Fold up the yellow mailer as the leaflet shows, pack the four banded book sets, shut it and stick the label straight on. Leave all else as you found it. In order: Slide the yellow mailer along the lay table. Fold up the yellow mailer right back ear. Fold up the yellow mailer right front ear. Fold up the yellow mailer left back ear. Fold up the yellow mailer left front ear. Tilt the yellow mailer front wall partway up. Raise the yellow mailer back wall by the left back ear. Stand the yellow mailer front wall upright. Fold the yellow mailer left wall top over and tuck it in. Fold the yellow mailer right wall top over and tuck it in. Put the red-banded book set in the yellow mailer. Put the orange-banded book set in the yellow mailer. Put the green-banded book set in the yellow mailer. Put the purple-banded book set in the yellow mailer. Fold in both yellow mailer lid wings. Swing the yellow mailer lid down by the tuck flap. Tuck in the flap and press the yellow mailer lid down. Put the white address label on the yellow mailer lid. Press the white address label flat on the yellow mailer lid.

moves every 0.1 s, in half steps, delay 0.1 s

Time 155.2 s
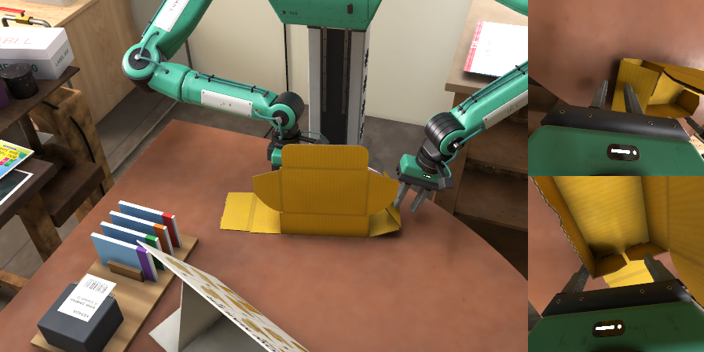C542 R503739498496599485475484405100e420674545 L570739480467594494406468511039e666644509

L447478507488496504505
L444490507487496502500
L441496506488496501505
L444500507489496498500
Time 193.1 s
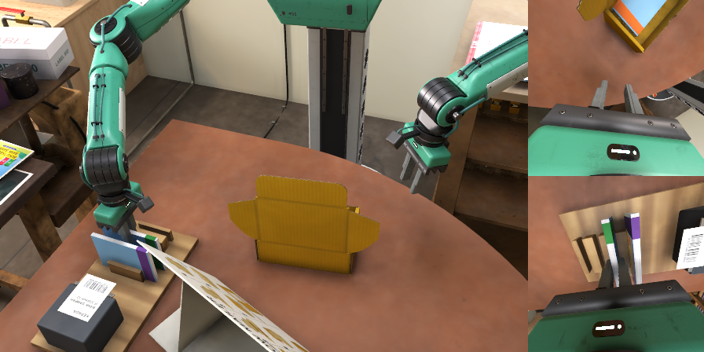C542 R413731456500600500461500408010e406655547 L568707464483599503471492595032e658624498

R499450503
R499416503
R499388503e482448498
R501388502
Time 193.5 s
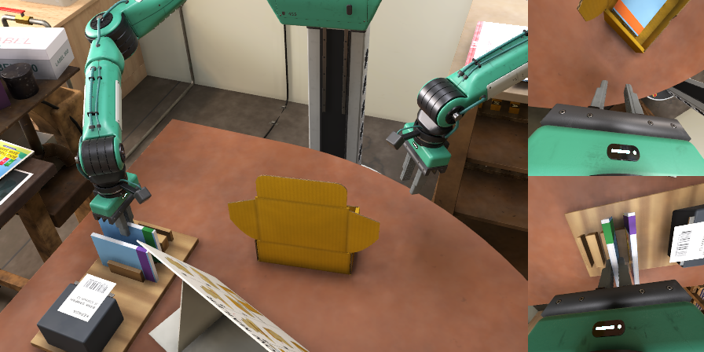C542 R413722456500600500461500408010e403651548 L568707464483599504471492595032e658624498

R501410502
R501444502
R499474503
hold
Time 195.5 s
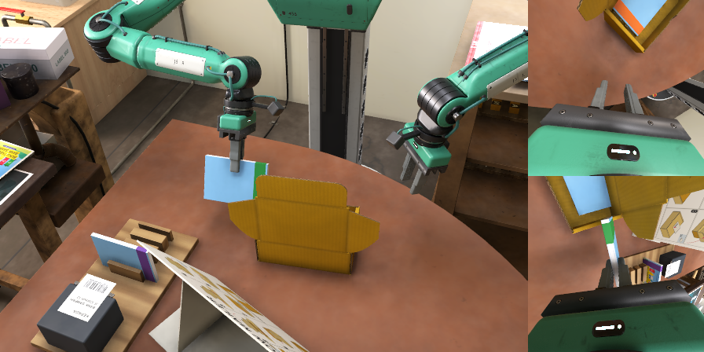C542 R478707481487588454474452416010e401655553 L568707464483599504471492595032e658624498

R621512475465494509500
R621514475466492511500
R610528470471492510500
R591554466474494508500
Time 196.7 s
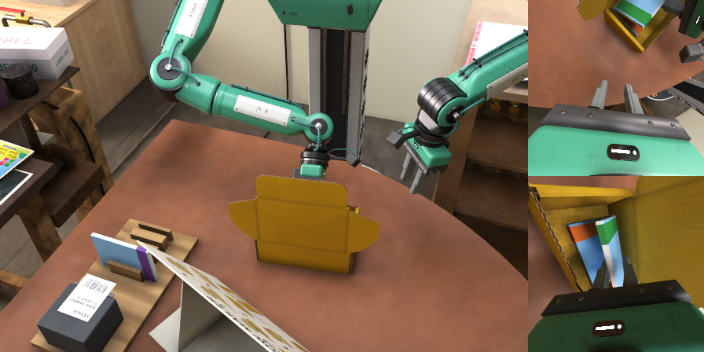C542 R514735465484571432485430431035e438674534 L568707464483599503471492595032e658624498

R499510506533500492515
R498514504532500493500
R498514504532500493514
R497518502532500493500
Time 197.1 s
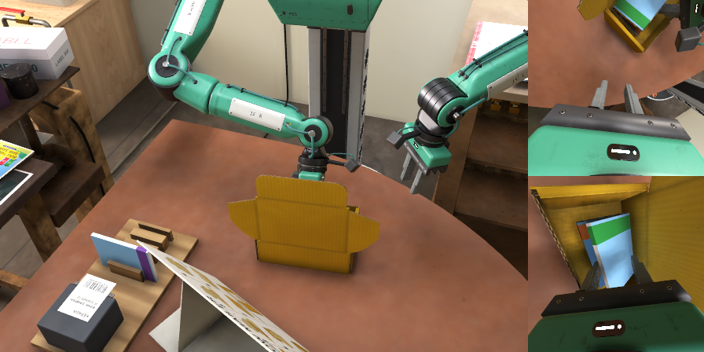C542 R514739466488586451481449416065e438672533 L568707464483599504471492595032e658624498

R498520501532500493510
R498520501533500492500
R501518509535500491500
R502514518533500492500
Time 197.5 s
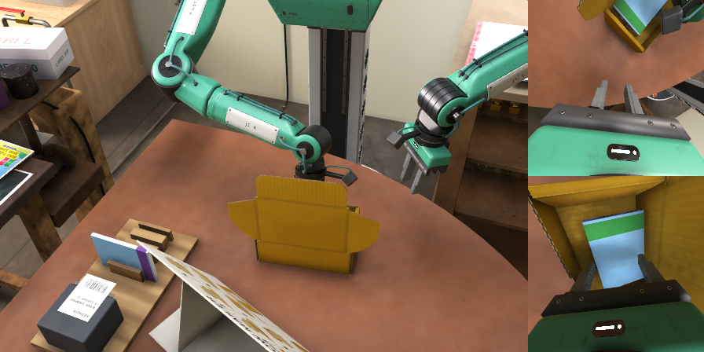C542 R514744466495597477479476405080e442672531 L568707464483599504471492595032e658624498

R503490522524500496500
R502452518511500498500e495476489
R489416515
R464396522
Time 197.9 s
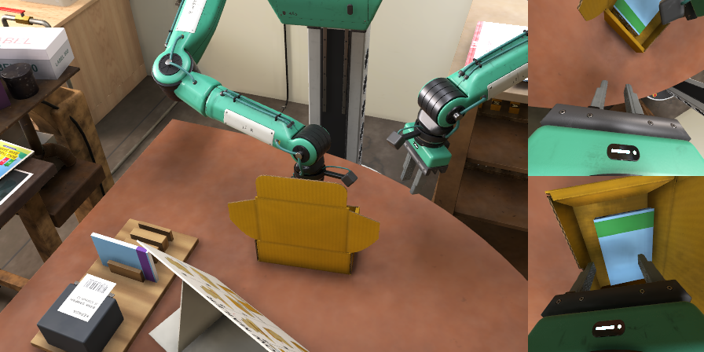C542 R515738469497599488479487403080e442670530 L568707464483599504471492595032e658624498

R429408527500500500460
R391442529500500500460
R366470531503502501460
R359478532504506499474e398474563
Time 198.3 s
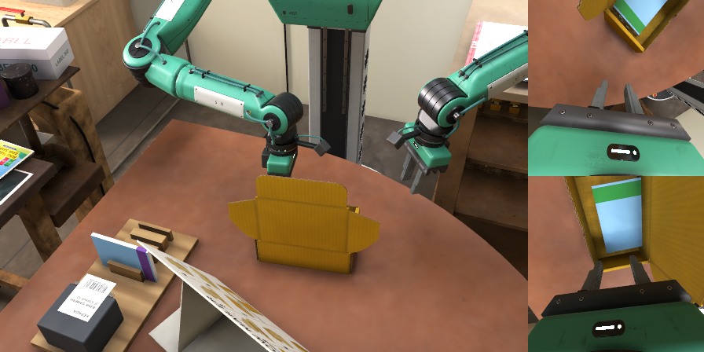C542 R493721475497599488478488403033e420661538 L568707464483599504471492595032e658624498

R362480529504508499500e406470565
R363480527506508498500
R364482507506508498500
R368482474506508498500
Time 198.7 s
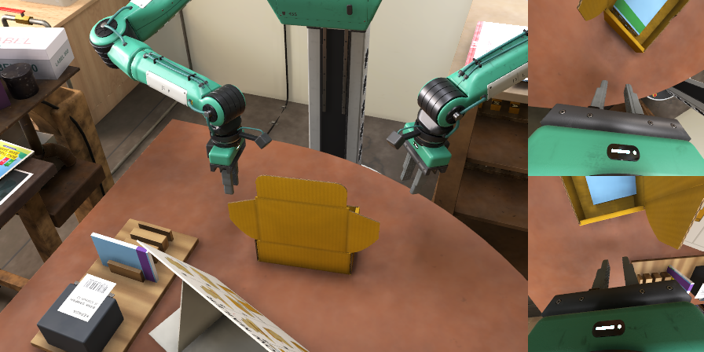C542 R467718480498600491473491404025e405657549 L568707464483599504471492595032e658624498

R374486448506508498500
R380486432504508499500
R383488425504508499500
R383486422504508499500e519476465
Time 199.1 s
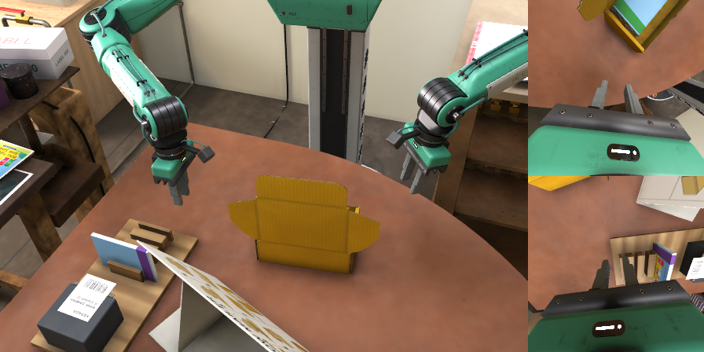C542 R440715468499600496467496406025e399652554 L568707464483599504471492595032e658624498

R383486422504508499500
R383488422503506501500
R405504437503506501500
R441528460
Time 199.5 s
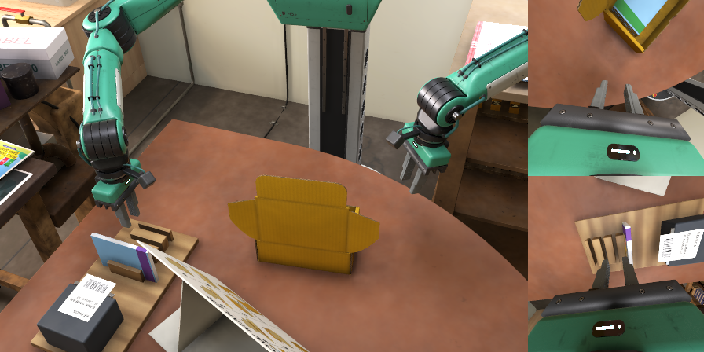C542 R415713451500600500462500407025e404648546 L568707464483599503471492595032e658624498

R474534484
R492518496
hold
hold
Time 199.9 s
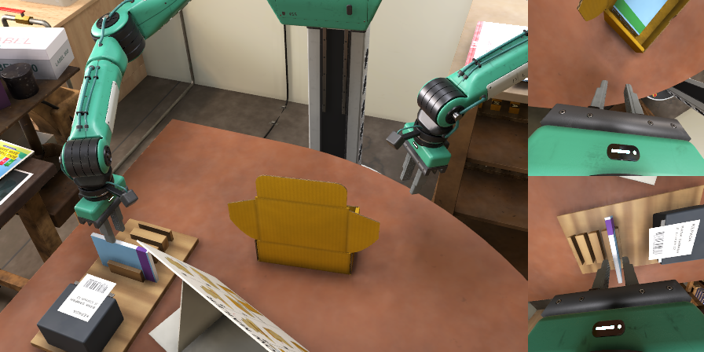C542 R410718447500600500461500408025e410649541 L568707464483599504471492595032e658624498

hold
R499524503
R499550503
R499560503
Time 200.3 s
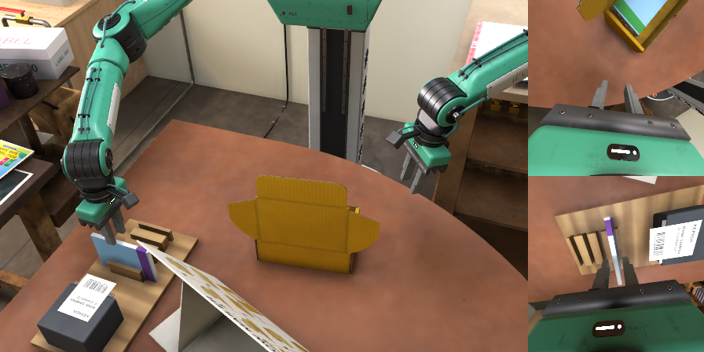C542 R410722448500600500461500408025e411650540 L568707464483599503471492595032e658624498

R498554501
R498532501
R501510504498500501475
hold
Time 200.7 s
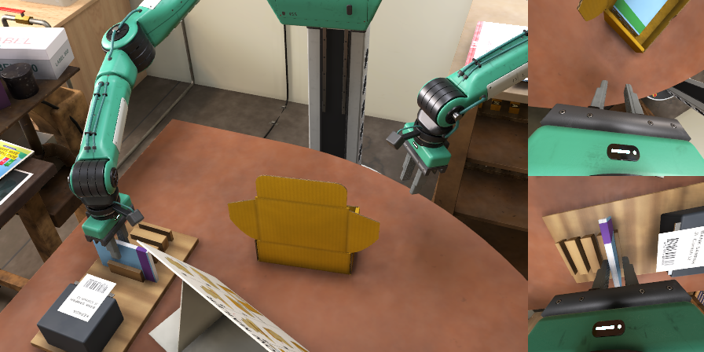C542 R409731447500600500461500408025e415655539 L568707464483599504471492595032e658624498

hold
hold
R499492498
R499466498
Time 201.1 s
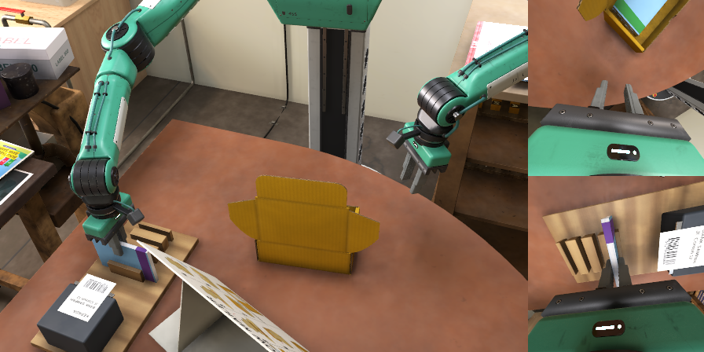C542 R410731448500600500461500408010e414655539 L568707464483599503471492595032e658624498

R500432500e483466500
R498398501
R498382501
R499394503
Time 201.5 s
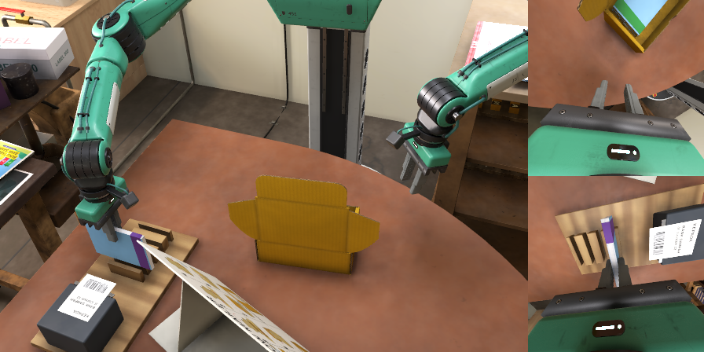C542 R409716447499600500461499408010e410649540 L568707464483599504471492595032e658624498

R501422502
R501460502
R499484503
R499496503
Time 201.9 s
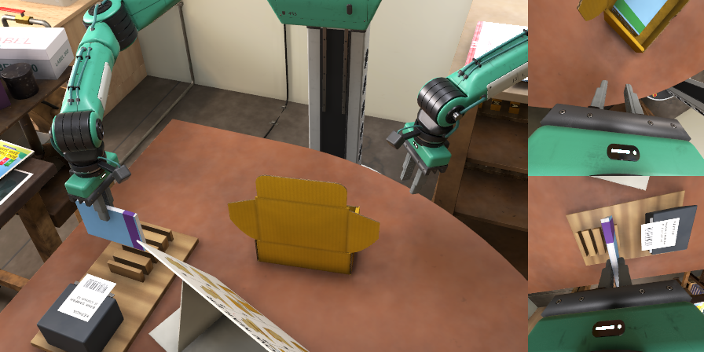C542 R409703447499600500461499408010e407643542 L568707464483599504471492595032e658624498

hold
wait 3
R501496504
hold
hold
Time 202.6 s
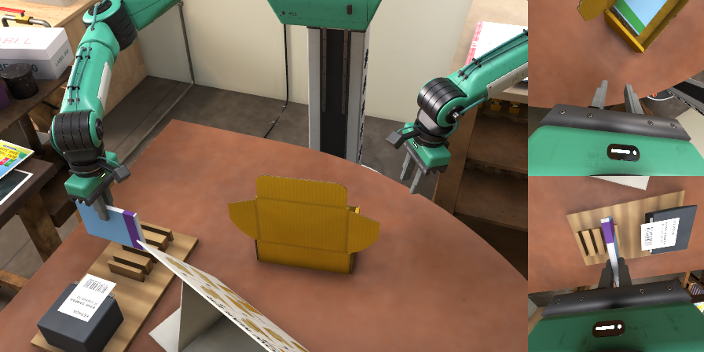C542 R409703447499600500461499408010e407643542 L568707464483599504471492595032e658624498

hold
R524498525
R552500547e472504529
R576500569
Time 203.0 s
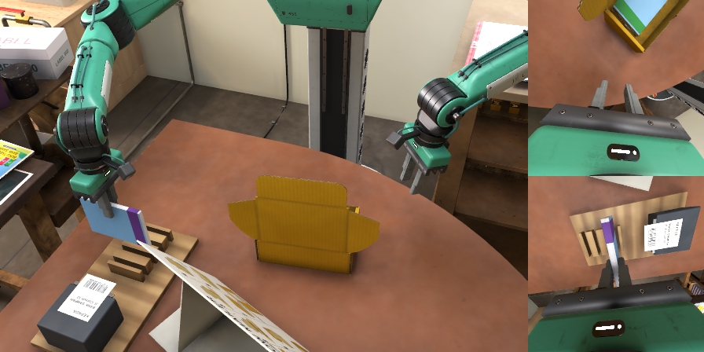C542 R413703450499600499461499408010e405643543 L568707464483599504471492595032e658624498

R592500585496498501500
R601502591485496503500
R603504589476494507500
R606504590471494508500
